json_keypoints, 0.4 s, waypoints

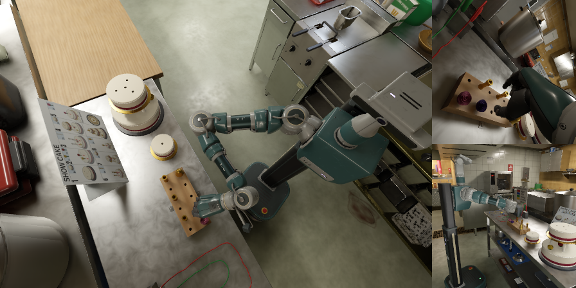R 499 -223 983, 9 -34 -93, 87 -44 24, 28, tips 15 17 124, 15 76 125, 6 44 74, -10 40 66, -22 39 60. Base. Camera 567 -173 1822, -35 -21 -91, -65 75 8
{"arm": {"points": [487.7, -181.8, 1095.5, 478.0, -212.7, 977.5, 519.2, -233.4, 989.2], "thumb": [15.0, 17.3, 124.4], "index": [15.1, 76.3, 125.3], "middle": [6.0, 43.5, 74.0], "ring": [-10.0, 40.2, 66.0], "little": [-21.7, 38.9, 59.7]}, "base": [0.0, 0.0, 0.000]}

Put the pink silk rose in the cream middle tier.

{"arm": {"points": [473.8, -185.3, 1069.5, 493.5, -184.7, 948.8, 525.2, -217.5, 963.3], "thumb": [15.0, 17.0, 124.4], "middle": [6.0, 43.3, 74.5], "ring": [-10.0, 39.9, 66.3], "little": [-20.9, 39.0, 59.5]}}
